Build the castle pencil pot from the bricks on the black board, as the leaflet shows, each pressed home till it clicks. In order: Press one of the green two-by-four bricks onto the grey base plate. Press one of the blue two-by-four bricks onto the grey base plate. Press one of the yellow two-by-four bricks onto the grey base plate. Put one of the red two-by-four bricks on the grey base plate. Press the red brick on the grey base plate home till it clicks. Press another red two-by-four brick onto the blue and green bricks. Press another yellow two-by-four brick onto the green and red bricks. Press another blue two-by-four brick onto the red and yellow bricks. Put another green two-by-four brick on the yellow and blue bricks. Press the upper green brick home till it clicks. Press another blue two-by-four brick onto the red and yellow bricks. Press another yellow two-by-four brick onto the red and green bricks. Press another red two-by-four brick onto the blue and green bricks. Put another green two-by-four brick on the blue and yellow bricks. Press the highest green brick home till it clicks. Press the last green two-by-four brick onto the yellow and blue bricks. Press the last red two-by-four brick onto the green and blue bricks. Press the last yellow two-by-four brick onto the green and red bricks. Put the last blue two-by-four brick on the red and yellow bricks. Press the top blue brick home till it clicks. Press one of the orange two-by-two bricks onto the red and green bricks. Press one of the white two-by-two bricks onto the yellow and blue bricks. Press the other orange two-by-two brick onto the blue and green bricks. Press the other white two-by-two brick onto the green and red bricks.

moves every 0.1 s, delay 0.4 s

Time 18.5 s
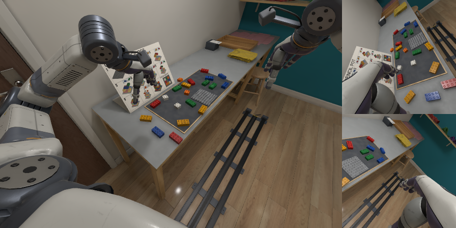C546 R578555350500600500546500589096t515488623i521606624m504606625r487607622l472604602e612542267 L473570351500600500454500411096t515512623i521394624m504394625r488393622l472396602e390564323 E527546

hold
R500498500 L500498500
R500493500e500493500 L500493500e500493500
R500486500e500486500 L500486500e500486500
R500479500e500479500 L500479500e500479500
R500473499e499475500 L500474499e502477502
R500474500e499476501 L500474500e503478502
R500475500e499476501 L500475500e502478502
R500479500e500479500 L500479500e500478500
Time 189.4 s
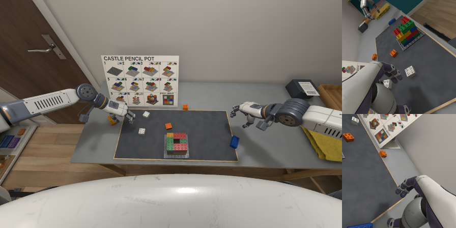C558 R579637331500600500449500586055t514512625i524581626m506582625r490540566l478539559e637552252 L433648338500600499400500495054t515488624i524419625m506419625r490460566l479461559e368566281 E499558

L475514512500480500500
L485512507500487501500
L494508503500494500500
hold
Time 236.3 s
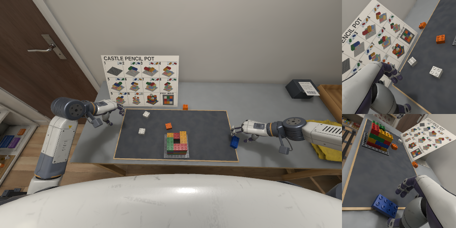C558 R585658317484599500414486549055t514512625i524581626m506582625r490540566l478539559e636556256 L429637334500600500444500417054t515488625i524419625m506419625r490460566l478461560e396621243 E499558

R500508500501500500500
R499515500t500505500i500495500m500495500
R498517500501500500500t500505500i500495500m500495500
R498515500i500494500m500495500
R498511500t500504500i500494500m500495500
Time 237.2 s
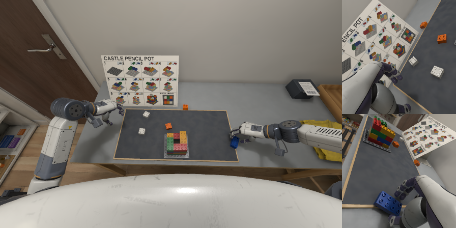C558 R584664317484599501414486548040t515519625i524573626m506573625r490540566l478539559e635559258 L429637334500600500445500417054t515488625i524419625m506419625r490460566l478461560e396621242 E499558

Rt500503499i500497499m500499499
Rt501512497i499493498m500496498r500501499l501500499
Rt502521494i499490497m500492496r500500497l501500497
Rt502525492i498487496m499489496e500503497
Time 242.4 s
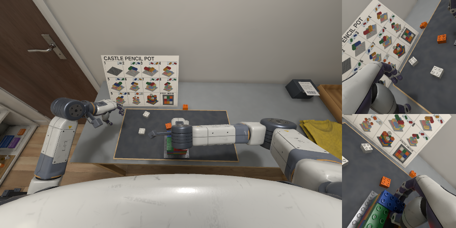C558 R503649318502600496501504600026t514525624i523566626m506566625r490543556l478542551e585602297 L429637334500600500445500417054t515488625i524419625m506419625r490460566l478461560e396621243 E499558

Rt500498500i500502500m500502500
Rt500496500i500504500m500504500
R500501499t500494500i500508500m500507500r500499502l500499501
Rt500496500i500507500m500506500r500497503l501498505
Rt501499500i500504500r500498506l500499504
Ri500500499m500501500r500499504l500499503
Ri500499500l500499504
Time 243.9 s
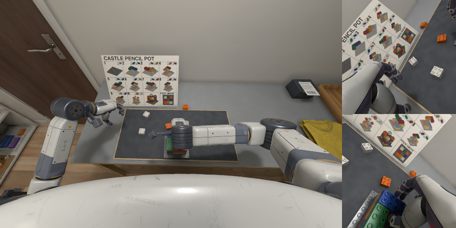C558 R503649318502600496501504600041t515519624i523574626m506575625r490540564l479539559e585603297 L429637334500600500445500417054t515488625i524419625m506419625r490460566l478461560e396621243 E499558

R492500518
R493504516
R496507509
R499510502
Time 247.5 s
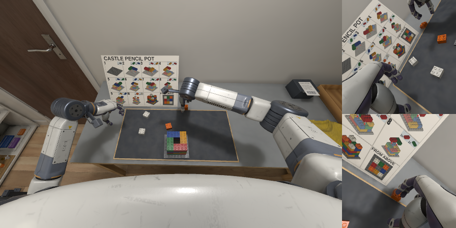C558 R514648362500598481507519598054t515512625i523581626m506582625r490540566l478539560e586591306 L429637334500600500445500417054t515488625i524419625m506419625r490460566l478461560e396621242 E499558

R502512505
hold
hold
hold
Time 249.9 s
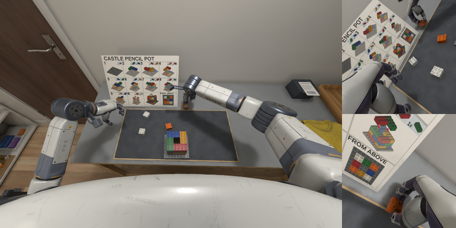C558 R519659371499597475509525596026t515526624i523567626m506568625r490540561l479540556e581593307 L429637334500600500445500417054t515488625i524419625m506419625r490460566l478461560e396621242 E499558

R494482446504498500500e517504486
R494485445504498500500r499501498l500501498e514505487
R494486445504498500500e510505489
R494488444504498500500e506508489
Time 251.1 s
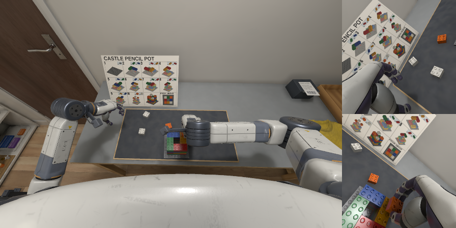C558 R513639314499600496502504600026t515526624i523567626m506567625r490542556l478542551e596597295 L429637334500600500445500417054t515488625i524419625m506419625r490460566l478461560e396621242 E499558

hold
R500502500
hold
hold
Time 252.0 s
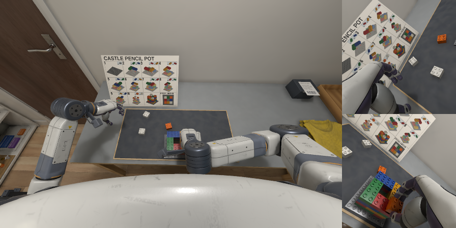C558 R511641302500600500500500600026t515526624i523567626m506567625r490542556l478542551e593603292 L429637334500600500445500417054t515488625i524419625m506419625r490460566l478461560e396621243 E499558

R500503500
hold
R500501500
hold
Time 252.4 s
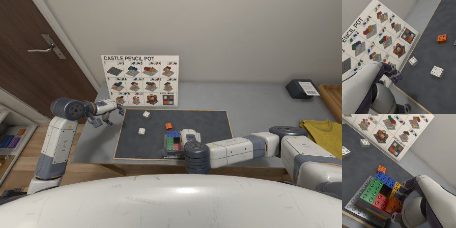C558 R511643302500600501502499600026t515526624i523567626m506567625r490542556l478542551e593604291 L429637334500600500445500417054t515488625i524419625m506419625r490460566l478461560e396621242 E499558

hold
R500504500t503534487i498481494m500485493r500501500
R500507500t504541482i497477492m500481491
R500510500t505542481i497477491m499481491
R500511500500500500500
R500510500m499481492
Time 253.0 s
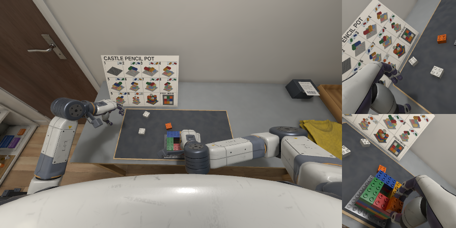C558 R511643302500600501502499600026t515526624i523567626m506567625r490542556l478542551e593604291 L429637334500600500445500417054t515488625i524419625m506419625r490460566l478461560e396621243 E499558

R501510500
hold
R500510500
hold
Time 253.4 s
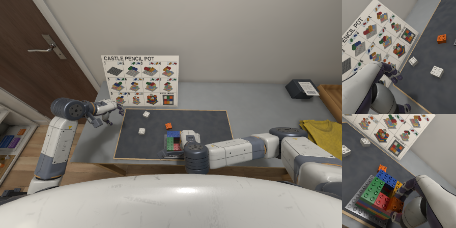C558 R511645302499600501502499600025t514526624i522566625m505567624r490543556l478542551e593604290 L429637335500600501445500417054t515488625i524419625m506419625r490460566l478461560e396621243 E499558

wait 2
R500506500t503523493i499488497m500490497
R500502500t500499500i500499500m500499500
R500501500t500498500i500502500m500502500
R500501500t500496500i500504500m500504500
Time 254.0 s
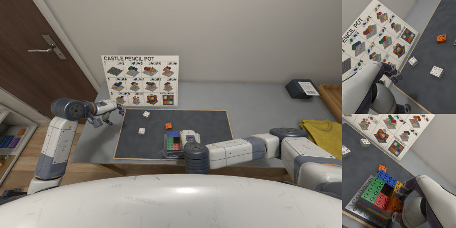C558 R511645303499600502503498600025t514526624i522566625m506567624r490543556l478542551e593604290 L429637335500600501445500417054t515488625i524419625m506419625r490460566l478461560e396621243 E499558

R500500499t500490500i500510500m500511500r500499502l500499501
R500497500t501486500i500515500m500515501r500497503l501497503
R500491500t501491500i501510500m500509501r500498506l501498505
R501485502t501497500r500499504e499494507 L501500501500501500500
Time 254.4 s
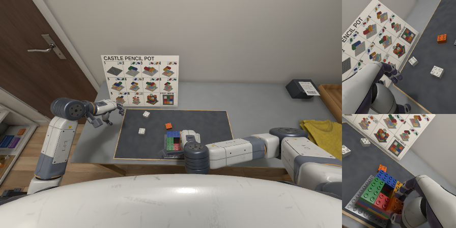C558 R511644302499600501502499600030t514523624i523568625m506568624r490543556l478542551e593604290 L429637334500600500445500417054t515488625i524419625m506419625r490460566l478461560e396621242 E499558

R503483510500498500500r500500503l500500502 L503498503500506500500
R506485521500496500500r500500502l500501503 L507496505500512500500
R515489533500493500500r500500502 L514497510499521500500
R525493540500491500500r500500502l500500502 L520501515499527500500
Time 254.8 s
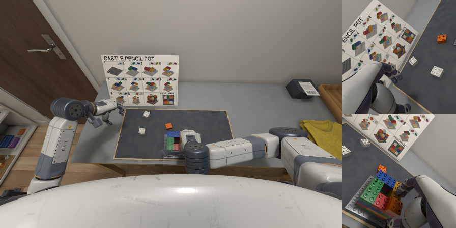C558 R511643302499600501502499600056t515511624i523581625m506582625r490540561l479539555e593604290 L429637334500600500445500417054t515488625i524419625m506419625r490460566l478461560e396621243 E499558

R535496541500490500500r500500502l500500501e548458490 L524505519500532500500
R540497537500489500500r500500502 L526508520500533500500
R545498531500489500500l501500501 L527510521500534500500
R548498526500489500500 L527512521500533500500
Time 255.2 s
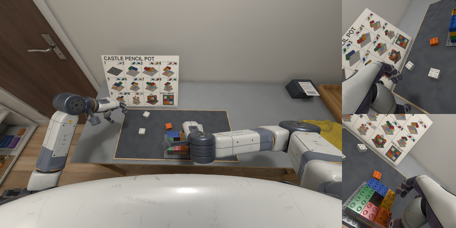C558 R515637311499600501496499600055t515512624i523581626m506581626r490540564l478540558e597598293 L433636337500600500430500429054t515488625i524419625m506419625r490460566l478461560e395619248 E499558

R551499521500489500500 L527514521500533499500
R552500517500489500500 L527516521500533499500
R553500513500489500500 L527519521501534500500
R554501510500489500500 L526522520501533500500
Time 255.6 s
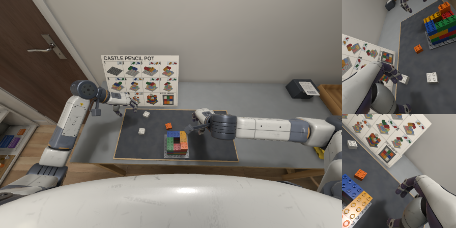C558 R530636324500600501482499598055t515512624i524581626m506582626r490540566l479540559e615582287 L442639345499600500406499466054t515488625i524419625m506419625r490460566l478461560e396616264 E499558

R554501506500489500500 L523524517500531500500
R554502503500489500500 L519525514500527500500
R550501500499490500500 L513524510501520500500
R545501498499491500500 L507520506501512500500
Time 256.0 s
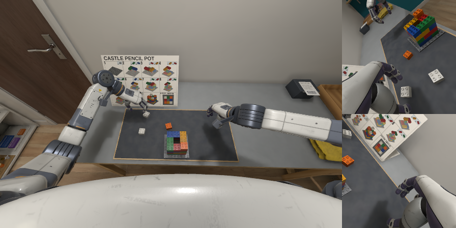C558 R550636330500600500467500594055t515512624i524581626m506581626r490540566l479539559e629568272 L453646353500600500400500510054t515488625i524419625m506419625r490460566l478461560e403612281 E499558

R535501498500493500500 L502513502500506500500
R524501498501495500500
R512501499
hold
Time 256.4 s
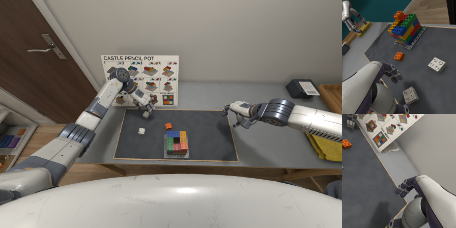C558 R570637331501600500454501589055t515512624i524581626m506581626r490540566l479539559e635557257 L459655358500600500409500541054t515488625i524419625m506419625r490460566l478461560e414607294 E499558

R500500500
hold
hold
L500507500t500495500i500505500m500505500
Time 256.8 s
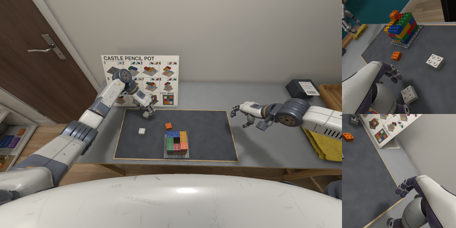C558 R579637331500600500449500586055t515512624i524581626m506581626r490540566l479539559e637553251 L460657358500600500410500544054t515488625i524419625m506419625r490460566l478461560e416606296 E499558

L499513500501499500500e505504497
L499517500i500505500m500505500
L499515500t500496500i500505500m500505500
L500511500t500496500i500505500m500505500
L501507499t500496500i500505500m500505500
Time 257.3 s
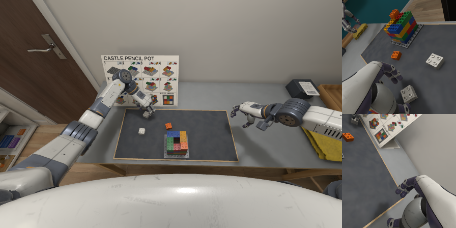C558 R579637331501600500449500586055t515512624i524581626m506581626r490540566l479539559e637553251 L460659358500600500410500544049t515486625i524422625m506421626r490460566l478461560e416607296 E499558

L501503500t500495500i500505500m500505500
L500502500t500495500i500505500m500505500
Lt500495500i500505500m500505500
Lt500495500i500505500m500506500
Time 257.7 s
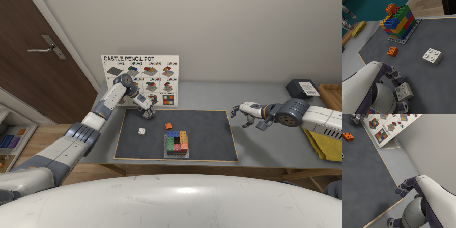C558 R579637331501600500449500586055t515512624i524581626m506581626r490540566l479539559e637553251 L459664358500600501410500543038t515481625i524428625m506428625r490460566l478461560e418608295 E499558

Lt500494499i500502500m500503499
L499499500t501485496i499505498m500506497r500500498l501499498
L499493500t502477493i498509497m499509496r500500497
L501484499t502477493i498511497m499511496r500500497l501500497
L507472495500498500500t501477493i499513497m499512496r500500497l501500497
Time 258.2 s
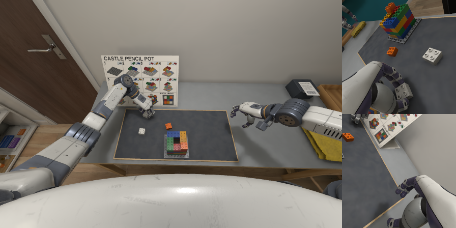C558 R579637331501600500449500586055t515512624i524581626m506581626r490540566l479539559e637553251 L459665358500600501410500543029t515477625i524433626m506433626r490460566l478461560e418608295 E499558

L514464489500496500500m500512495r500500497
L525463480499493500500i499513496r500500497l500500498
L535466473499491500500t502477493r500500497l500500498
L542472468499490500500e507518481
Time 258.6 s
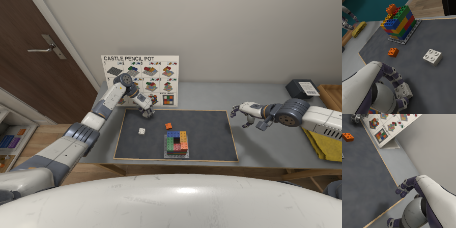C558 R579637330501600500449500586055t515512624i524581626m506581626r490540566l479539559e637553251 L459662358500600501410500543026t516474624i523433625m506433625r490460563l479460558e417608295 E499558

L545475466500489500500r500499497l500499498
L546479465500489499500
L547480464500489499500
L547483464499490500500r500499499l500499499
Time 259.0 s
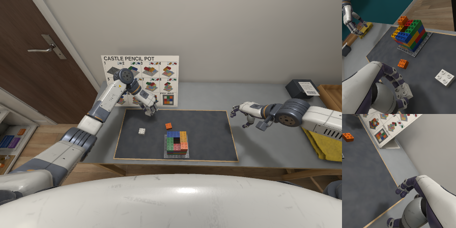C558 R579637331501600500449500586055t515512624i523581626m506581626r490540566l479539559e637553251 L468649351500600500407500536026t515475624i524434625m506434625r490460560l479460554e415611291 E499558

L547485464499490500500e516510490
L547488464500489500500e511507493
L546491465500489499500r499499499l500499499e505502498
L540497469500490499500e507503497
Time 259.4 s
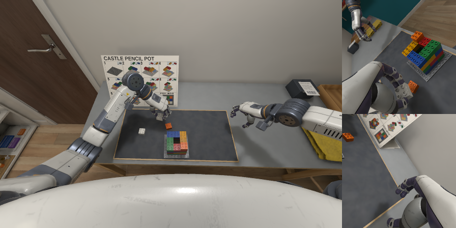C558 R579637331501600500449500586055t515512624i523581626m506581626r490540566l479539559e637553251 L485640338500600501402500522026t515475624i524434625m506434625r490459557l478459552e419617284 E499558

R500500500 L530502477499491499500
L518506486
L507507495
L501505499
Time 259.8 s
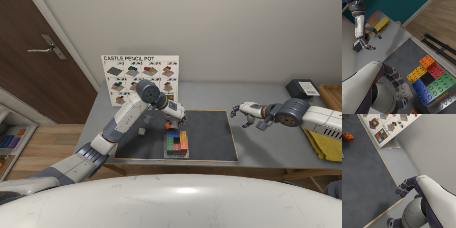C558 R579637331501600500449500586055t515512624i524581626m506581626r490540566l479539559e637553251 L503635324499600501400499508026t515475624i524434625m506434625r490458556l478458551e424620281 E499558

hold
hold
hold
L500505501500499500500
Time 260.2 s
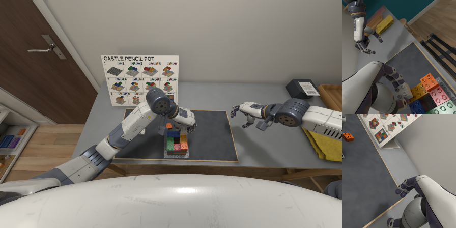C558 R579637331501600500449500586055t515512624i524581626m506581626r490540566l479539559e637553251 L511636318500600500400500500026t515475624i524434625m506434625r489458556l478458551e427622279 E499558

L500511502
L500514501500499500500
L500513501
L500509500
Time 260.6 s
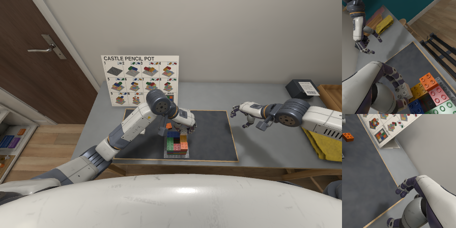C558 R579637331501600500449500586055t515512624i524581626m506581626r490540566l479539559e637553251 L511637318500600500400500500026t515475624i524434625m506434625r489458556l478458551e427622278 E499558

L500506500
L500504500
L500504500
hold
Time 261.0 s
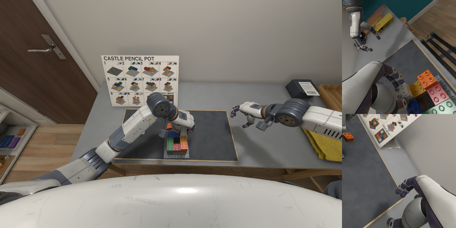C558 R579637331501600500449500586055t515512624i524581626m506581626r490540566l479539559e637553251 L511642318500600500400500499026t515475624i524434625m506434625r489458556l478458551e426623277 E499558

hold
hold
L500504500t504465486i497517494m499517493l501501500
L500507500t506458481i497521492m499520491r500499500
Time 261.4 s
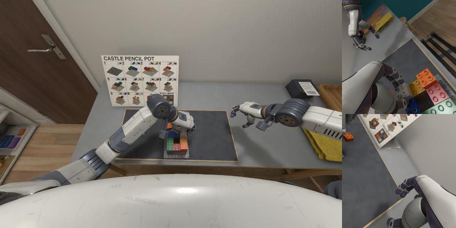C558 R579637331501600500449500586055t515512624i524581626m506581626r490540566l479539559e637553251 L511643318500600500400500499026t515475624i524434625m506434625r489458556l478458551e426623276 E499558

L499509500
L500511500i497521492m499520491
L500510500i497522492
L500510500
Lt505458480i497521492
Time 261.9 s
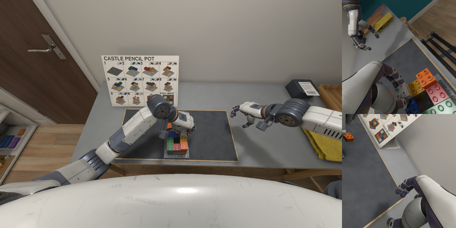C558 R579637331501600500449500586055t515512624i524581626m506581626r490540566l479539559e637553251 L512644318501600500400501499025t515474624i524434625m506434625r490457556l478458551e426623276 E499558

hold
L499510500
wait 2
L500505500t502477493i499511497m500511496
L500501500t500500501i500501500m500501500
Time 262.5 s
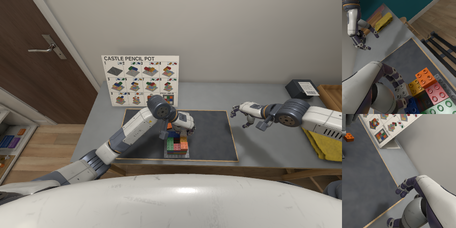C558 R579637331501600500449500586055t515512624i523581626m506581626r490540566l479539559e637553252 L512645319501600500400501499025t515474624i523435625m506434625r490457556l478459551e426624276 E499558

L500500500t500502500i500498500m500498500
Lt500503500i500496500m500496500
L499500500t500509499i500489500m500490500r500501502l500501501
L499498501t500514499i500485500m500485500r501503503l501503503
L499488502500499500500t500509500i500490500m500490500r500501505l501502505
L496481505500498500500t500503500r500501504
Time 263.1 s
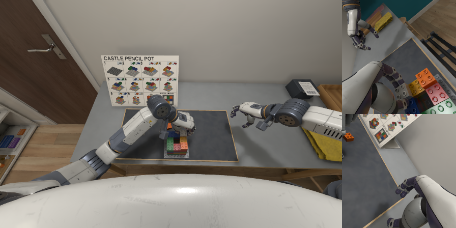C558 R579637330501600500449500586055t515512624i524581626m506581626r490540566l479539559e637553251 L512644318500600500400500499029t515477625i524433625m506433625r490457556l478459551e426623275 E499558

L485485517500494500500l500500502
L472498530500489500500r500500502l500500502
L464513538500487500500r500500502
L464525538500487500500r500500502
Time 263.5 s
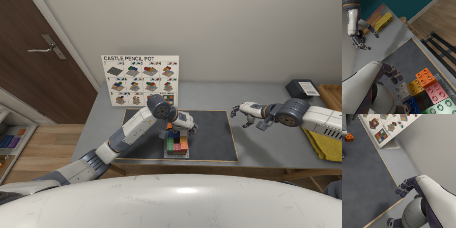C558 R579637331501600500449500586055t515512624i524581626m506581626r490540566l479539559e637553251 L511643318500600500400500499054t515489624i524419625m506419625r490459559l479461554e426623276 E499558

L470534531500489501500r500500502l501500502
L478537523501491501500r500500502
L488533513501495500500r500500502
L495525506l500500501
